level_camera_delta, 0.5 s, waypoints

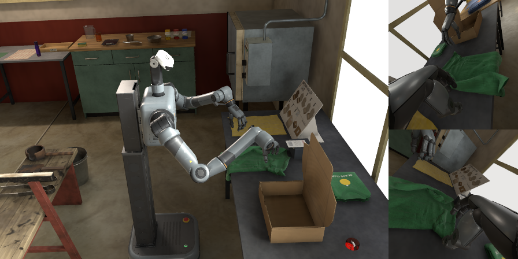R 357 1080 1629, 8 99 14, 48 -16 86, 56, tips 17 10 123, 27 83 124, 6 84 124, -16 84 121. L 214 1065 1938, 0 100 0, -71 0 70, 37, tips 17 -20 124, 26 -73 125, 6 -73 124, -15 -73 121. Base. Camera 1210, -2 48 87, 100 4 0

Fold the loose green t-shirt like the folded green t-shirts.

R555548499499487500501t500499500i500500500m500501500r500500500 L500500500500500500501t500500500i500499500m500500500r500500500 B500500500
